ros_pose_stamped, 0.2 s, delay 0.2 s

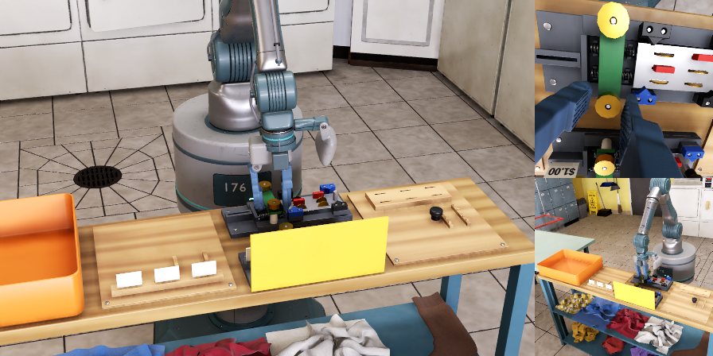R 493 60 868, 1 7 -100, 5 100 7, 38. Base. Camera 1927 -116 1725, -87 9 -48, 10 99 0
pose: {position: {x: 0.4933, y: 0.0604, z: 0.8678}, orientation: {x: 0.025, y: 0.999, z: 0.034, w: 0.002}}
gripper: {position: 0.0380}
base: {forward: 0.0000, left: 0.0000, turn_left: 0.000}

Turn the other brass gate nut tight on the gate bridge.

pose: {position: {x: 0.4793, y: 0.0544, z: 0.8685}, orientation: {x: -0.415, y: 0.909, z: 0.031, w: -0.016}}
